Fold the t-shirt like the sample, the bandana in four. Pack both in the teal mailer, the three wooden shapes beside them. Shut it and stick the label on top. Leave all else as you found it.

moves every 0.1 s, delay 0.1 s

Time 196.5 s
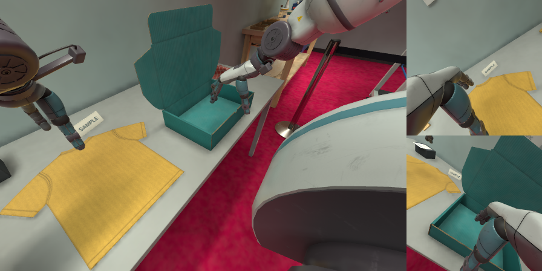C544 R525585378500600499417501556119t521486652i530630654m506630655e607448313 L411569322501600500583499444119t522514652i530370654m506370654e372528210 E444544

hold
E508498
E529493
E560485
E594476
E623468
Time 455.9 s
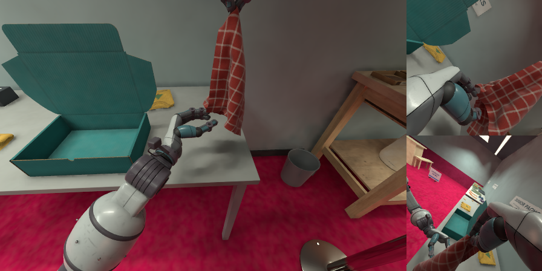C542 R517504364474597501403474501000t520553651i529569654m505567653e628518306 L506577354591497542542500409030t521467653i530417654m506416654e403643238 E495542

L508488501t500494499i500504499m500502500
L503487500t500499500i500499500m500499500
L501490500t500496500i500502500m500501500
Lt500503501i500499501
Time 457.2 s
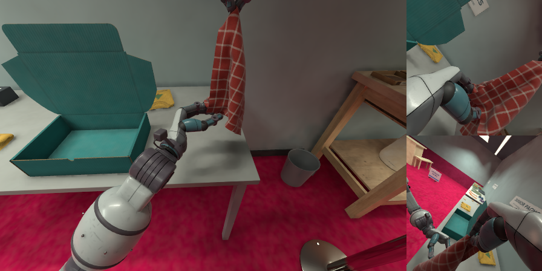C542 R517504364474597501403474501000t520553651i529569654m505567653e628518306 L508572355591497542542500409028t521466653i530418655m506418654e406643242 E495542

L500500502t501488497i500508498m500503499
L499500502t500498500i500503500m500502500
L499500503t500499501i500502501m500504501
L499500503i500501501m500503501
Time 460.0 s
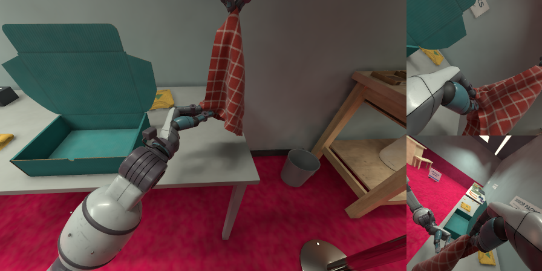C542 R517504364474597501403474501000t520553651i529569654m505567653e628518306 L502570353591499541541500409000t519450654i530435655m506438654e396638242 E495542

L484488493496504509500
L486487494497505509500e456463518
L490487496497504507500e464466517
L494490498498503505500e476475513
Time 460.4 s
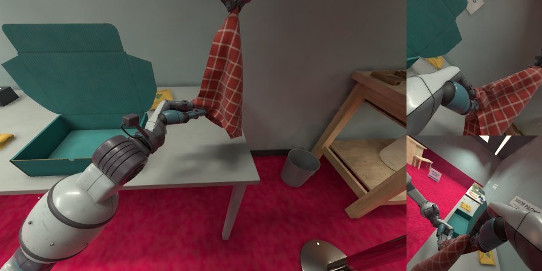C542 R517504364474597501403474501000t520553651i529569654m505567653e628518306 L496566350593511535536500407000t519450654i530435655m506438654e380625248 E495542

L497494500499502503500e488486508
hold
hold
hold
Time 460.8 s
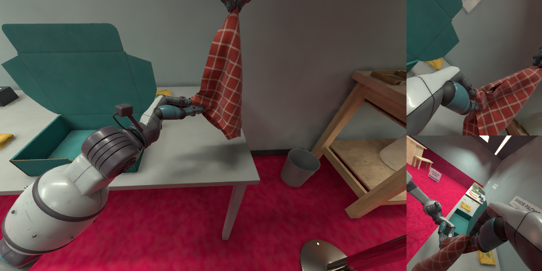C542 R517504364474597501403474501000t520553651i529569654m505567653e628518306 L495564350593514534534500406000t519450654i530435655m506438654e377621250 E495542

hold
hold
hold
hold
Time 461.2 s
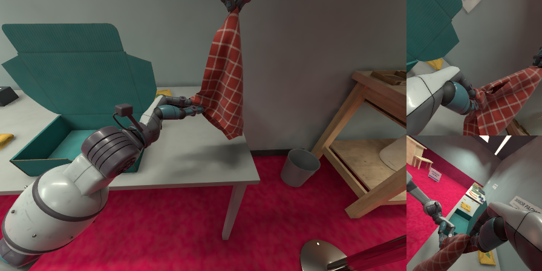C542 R517504364474597501403474501000t520553651i529569654m505567653e628518306 L495564350593514534534500406000t519450654i530435655m506438654e377621250 E495542

hold
hold
hold
hold
hold
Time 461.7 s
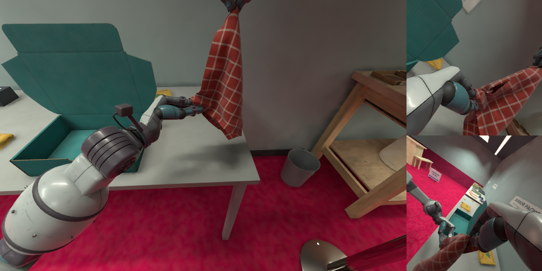C542 R517504364474597501403474501000t520553651i529569654m505567653e628518306 L495564350593514534534500406000t519450654i530435655m506438654e377621250 E495542

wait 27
R501501499499503500500 L498497500499501502500
R503502499497506500500 L495493500499502504500
R505503498495509500500 L491489499498503507500
R506503497494511500500 L490487499498504508500
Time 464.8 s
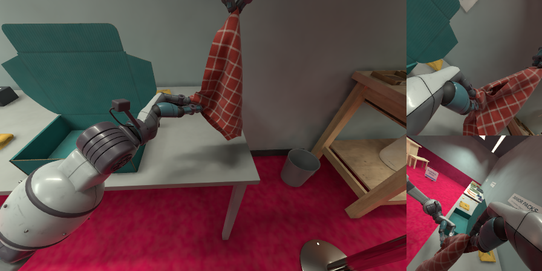C542 R518505364474597499404475509000t520553651i529569654m505567653e630518304 L493562350593519531532500405000t519450654i530435655m506438654e372616253 E495542

R507504497494513500500 L489486500498504509500
R507505497494513500500 L489486500497504509500
R507506497494513500500 L489486500497504510500
R506507497494512500500e513497487 L490486500497505510500
